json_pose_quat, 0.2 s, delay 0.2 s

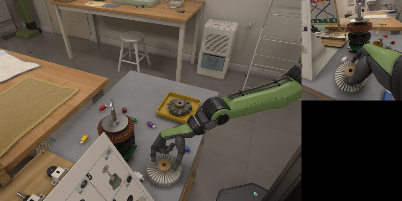R 492 -109 43, 38 48 -79, 81 -59 3, 36, tips 15 11 125, 15 81 125, 7 44 74, -10 40 66. Camera 604 251 594, -15 -76 -63, -98 21 -1
{"arm": {"position": [0.492, -0.109, 0.043], "rotation": [0.134, -0.843, -0.431, -0.293], "gripper": 0.036, "thumb": [0.015, 0.011, 0.125], "index": [0.015, 0.081, 0.125], "middle": [0.007, 0.044, 0.074], "ring": [-0.010, 0.040, 0.066]}}

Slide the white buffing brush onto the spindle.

{"arm": {"position": [0.491, -0.109, 0.034], "rotation": [0.133, -0.842, -0.434, -0.290], "gripper": 0.027, "thumb": [0.015, 0.017, 0.125], "index": [0.015, 0.073, 0.125]}}
